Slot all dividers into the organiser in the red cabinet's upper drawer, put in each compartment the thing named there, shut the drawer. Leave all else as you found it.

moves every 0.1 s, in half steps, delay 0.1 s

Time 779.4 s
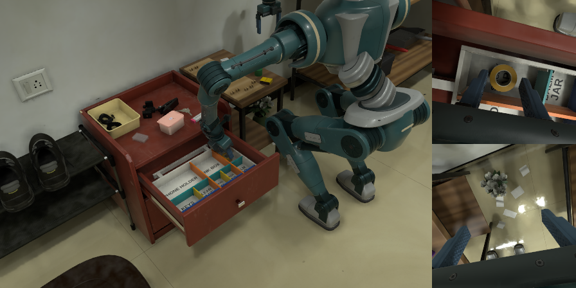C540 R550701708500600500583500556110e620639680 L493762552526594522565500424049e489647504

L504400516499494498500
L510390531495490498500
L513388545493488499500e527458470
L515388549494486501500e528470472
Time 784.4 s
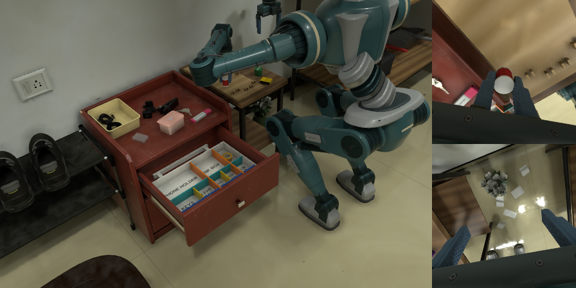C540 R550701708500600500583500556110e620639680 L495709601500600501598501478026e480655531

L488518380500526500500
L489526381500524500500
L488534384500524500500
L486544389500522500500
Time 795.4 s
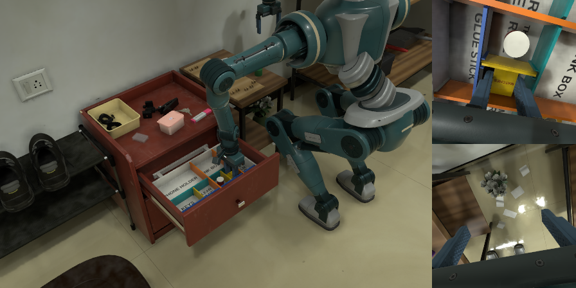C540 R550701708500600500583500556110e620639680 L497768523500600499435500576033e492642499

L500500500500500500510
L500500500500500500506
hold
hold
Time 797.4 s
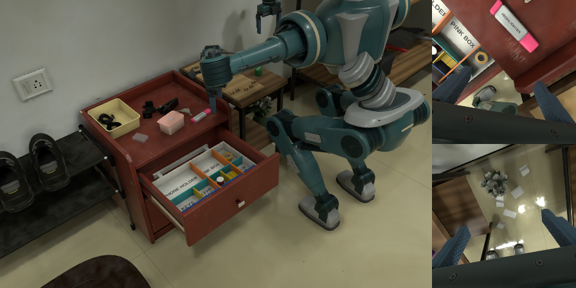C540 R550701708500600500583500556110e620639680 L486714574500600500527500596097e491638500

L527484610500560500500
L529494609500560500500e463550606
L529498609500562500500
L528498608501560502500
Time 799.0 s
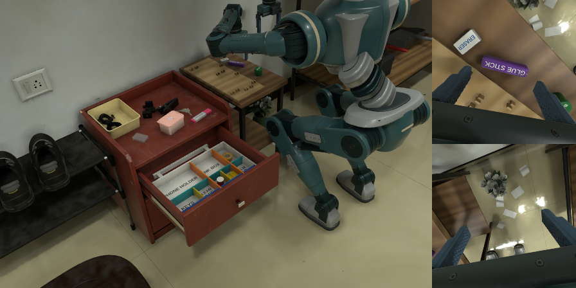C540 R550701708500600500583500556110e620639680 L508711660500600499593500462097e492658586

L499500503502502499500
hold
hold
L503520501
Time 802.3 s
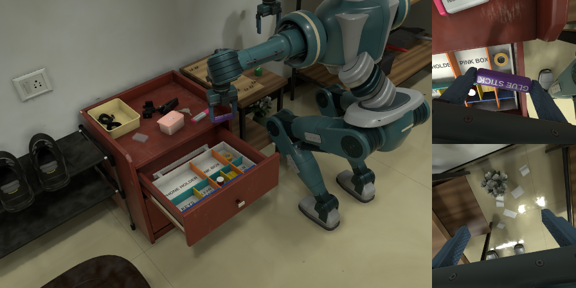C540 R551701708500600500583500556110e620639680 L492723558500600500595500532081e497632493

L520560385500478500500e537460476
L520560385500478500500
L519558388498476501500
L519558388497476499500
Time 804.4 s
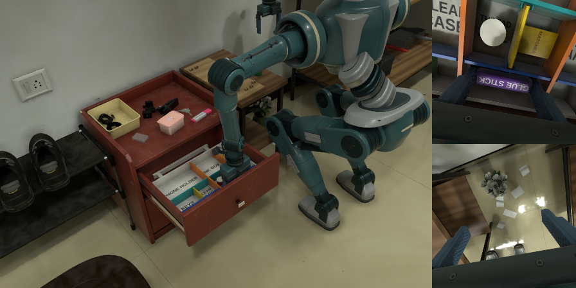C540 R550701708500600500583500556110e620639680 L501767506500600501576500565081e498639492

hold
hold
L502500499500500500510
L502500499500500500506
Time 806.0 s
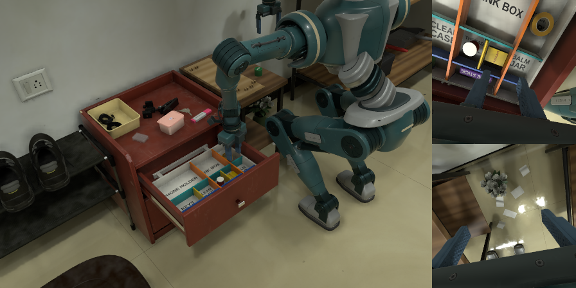C540 R550700708500600500583500556110e620639680 L500742528501600501563498577042e503623489

L496430611500474496500
L495430609503474496500
L496432611503474496500
L495438614500474496500
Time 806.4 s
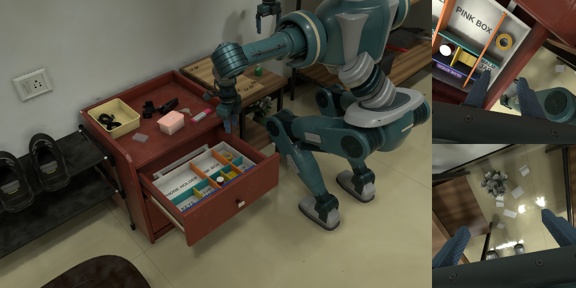C540 R550701708500600500583500556110e620639680 L499727551504600502548496588042e500627490

L495446618500474496500
L495462623501472497500
L494476625501470497500
L495488627500470496500
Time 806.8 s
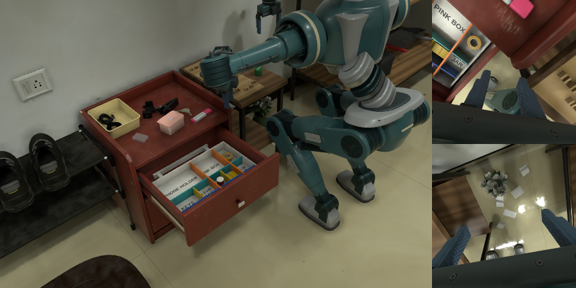C540 R550701708500600500583500556110e620639680 L498715576506600503530495595042e489640503

L496494629500470496500e460560621
L496498629500470496500
L495498627500472496500
L495498627500472496500
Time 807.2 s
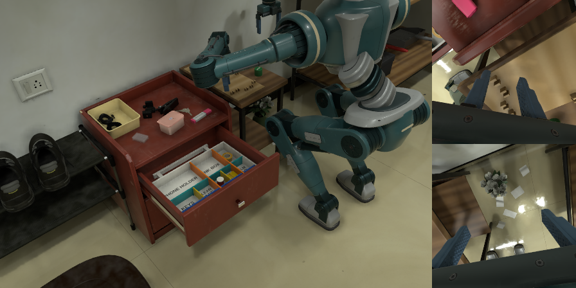C540 R550701708500600500583500556110e620639680 L497714600509600504510495599042e480654528

L494498628500470496500
L493498626501470497500
L494498625501472497500
L495498627500472496500e529502618
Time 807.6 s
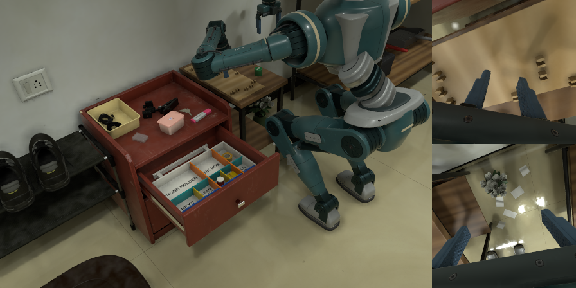C540 R550701708500600500583500556110e620639680 L496713631512599506485496599042e481661554

L493498626498470496500e539492620
L493498624499472498500
L493498615501474497500
L492500591501478497500
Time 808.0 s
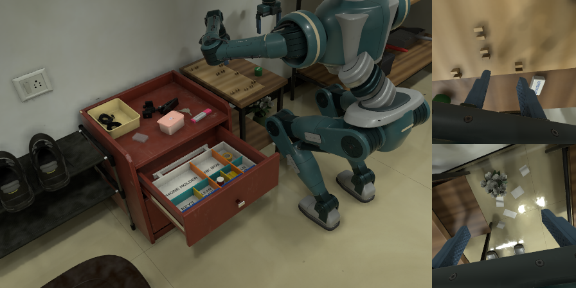C540 R550701708500600500583500556110e620639680 L495712658515599506464499593042e489661580

L495500562500486500500
L495500532501494502500
hold
hold
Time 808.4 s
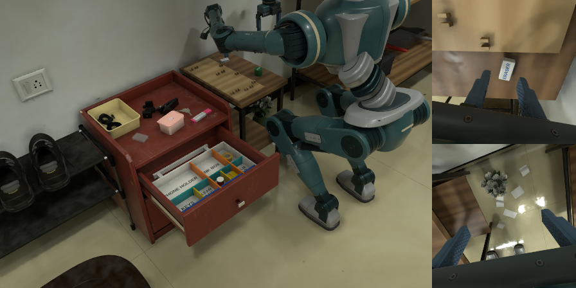C540 R550701708500600500583500556110e620639680 L494712673516598507454501589042e499658595

hold
hold
hold
L503518501
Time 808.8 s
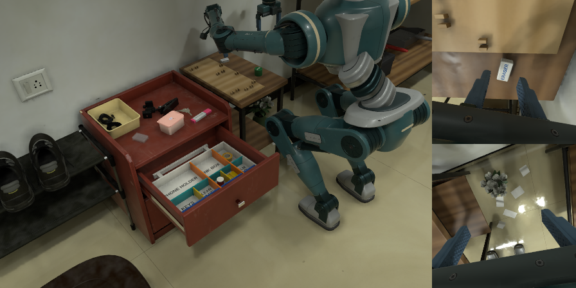C540 R550701708500600500583500556110e620639680 L494712673515599508454500589042e499658595

L504534503500502500500
L505538502
L504530503502502499471
L503518501
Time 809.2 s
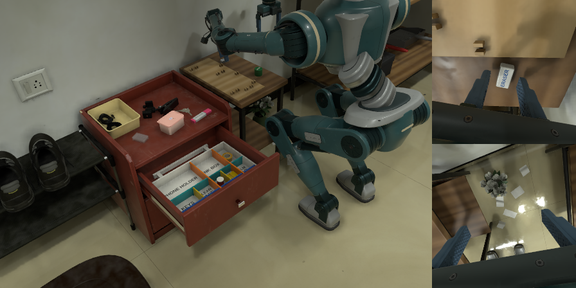C540 R550701708500600500583500556110e620639680 L495719673515598508455500589042e500660595

L501506502500500500500
L500500500
hold
hold
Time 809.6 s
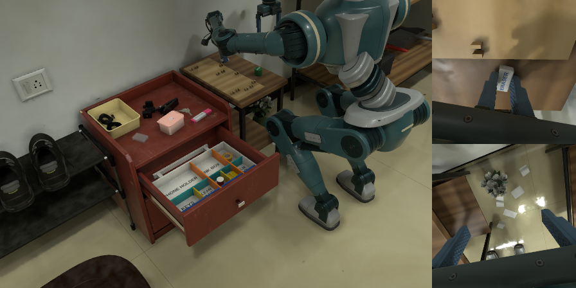C540 R550701708500600500583500556110e620639680 L495720673516598508455500589020e501661596

L500496500
L500474500
L499450494500502500490
L498448462501510502500e458482459
L499460426501518502500
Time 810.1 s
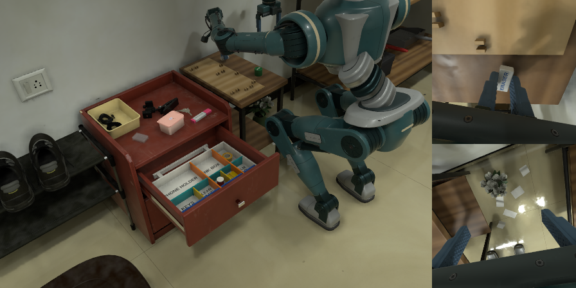C540 R550701708500600500583500556110e620639680 L495715673516598508456500590019e499659595

L501482395498524501500
L501498379498528501500
L499504376498530501500
L500506373498532501500
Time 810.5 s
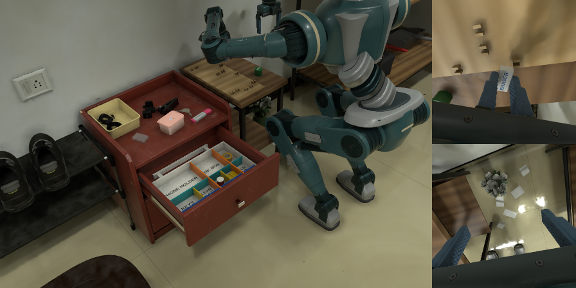C540 R550701708500600500583500556110e620639680 L495709653514599506471498596019e487660575

L502506372497532499500e469492387
L499506371497532499500
L500506373498532501500
L500506373498530501500
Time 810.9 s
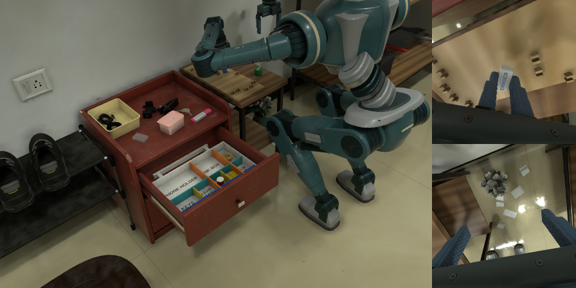C540 R550701708500600500583500556110e620639680 L495710626514599502494498600019e480659550

L500506373497530499500
L500508373497532499500
L498512374497532499500
L499518376497530499500
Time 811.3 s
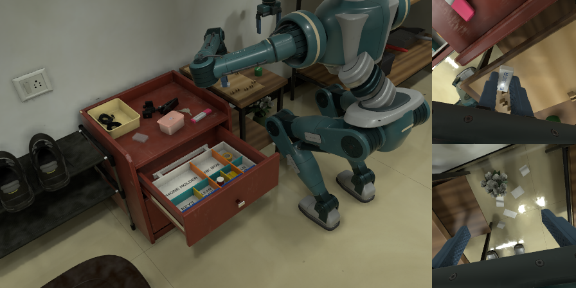C540 R550701708500600500583500556110e620639680 L495712598513599499517499599019e481653525

L504526376499530498500
L508532380500530500500
L519540383497530499500
L529546389497528499500
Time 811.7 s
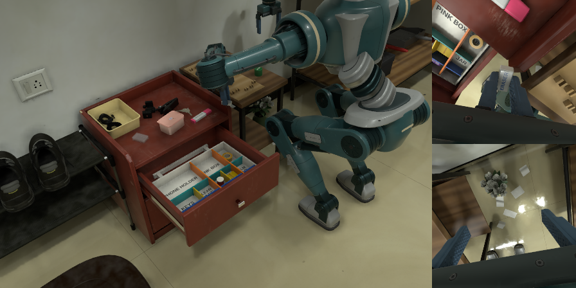C540 R550701708500600500583500556110e620639680 L497717572513599495539500592019e489641503

L541552394499526498500e539450454
L547556398499526498500e534462466
L547556402499526498500
L549556401499526498500
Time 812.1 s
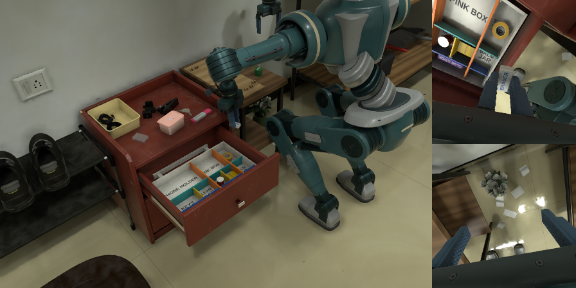C540 R550701708500600500583500556110e620639680 L505728549512599492557500582019e497630493

L549556401499526498500
L549560406499524498500
L539568425497520499500
L526574447497514499500
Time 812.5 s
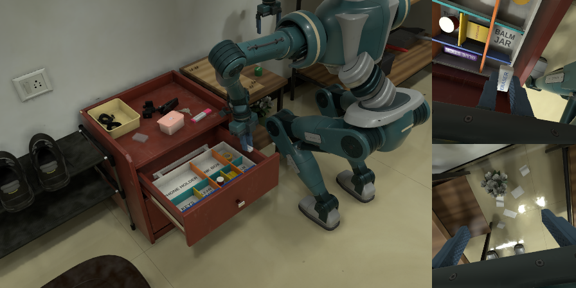C540 R550701708500600500583500556110e620639680 L515741528511599489571500570019e499626492

L514566472499508498500
L505550488
L501528497
hold
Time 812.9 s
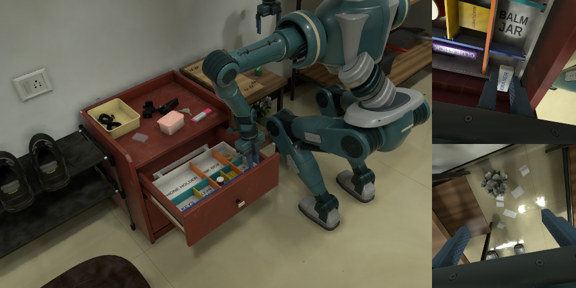C540 R550701708500600500583500556110e620639680 L519755521511599487576500565019e494635496

hold
hold
L496518502
L496536500499502503500
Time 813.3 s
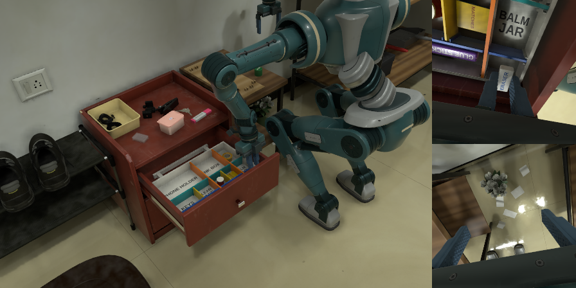C540 R550701708500600500583500556110e620639680 L519756521511599487576500565019e493637497

L497546499
L500546500500500500500
L500540500
L500528500
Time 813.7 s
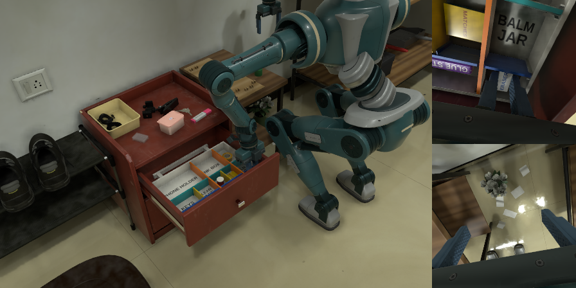C540 R550701708500600500583500556110e620639680 L519765521510599487576500565019e490645501

L500512500
L500504500
hold
hold
L500500500500500500510
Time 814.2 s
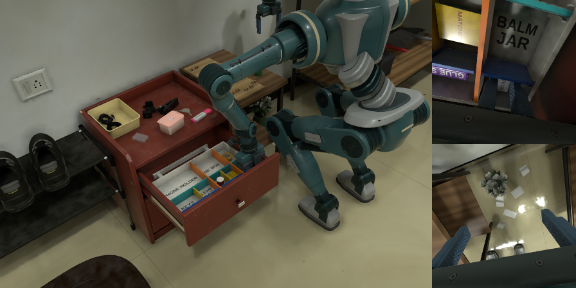C540 R550701708500600500583500556110e620639680 L519769521511599487576500565019e490648503

L500500500500500500506
hold
hold
L500494500
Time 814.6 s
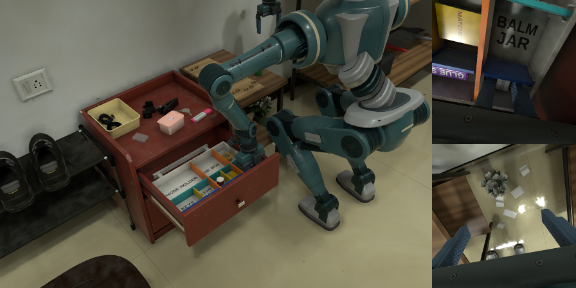C540 R550701708500600500583500556110e620639680 L519769521511599487576500565025e490648503

L500470500
L498442501
L498418501
L497404506500500500532e538418457
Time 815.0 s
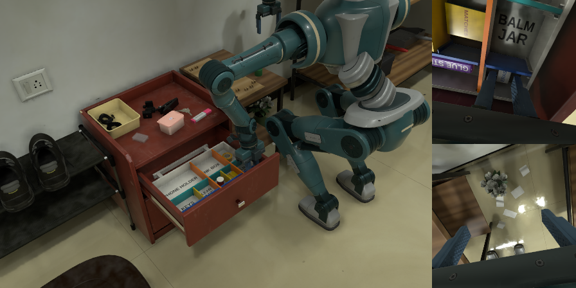C540 R550701708500600500583500556110e620639680 L518762521511599487576500565025e491642500

L485408535500504500500
L472420567503508501500
L462436590504512500500
L457446607504512500500
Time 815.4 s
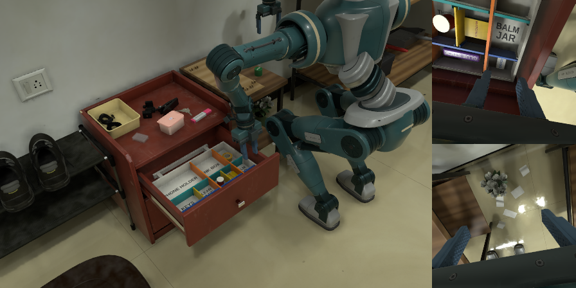C540 R550701708500600500583500556110e620639680 L515743528510599488578500562044e498628493

L463448617504514500500
L476446620505514502500
L495446618505516502500
L516446619505516502500
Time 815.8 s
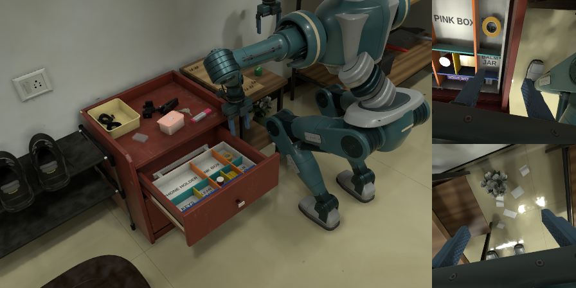C540 R550701708500600500583500556110e620639680 L508731552508599490584499554057e494634496

L530448620505516502500
L536454619505516502500
L539464620505516502500e459570619
L541470623506516503500
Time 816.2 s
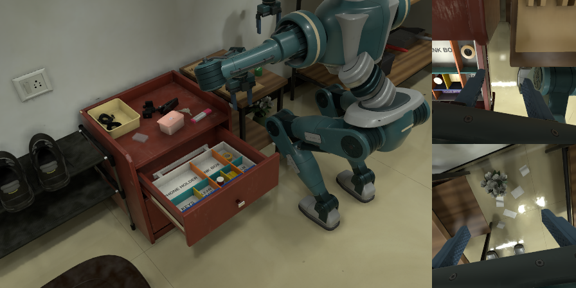C540 R550701708500600500583500556110e620639680 L513720577506600493590498543057e485649512

L543474622506516503500
L543476622505516502500
L541478623505516502500
L542478621505516504500
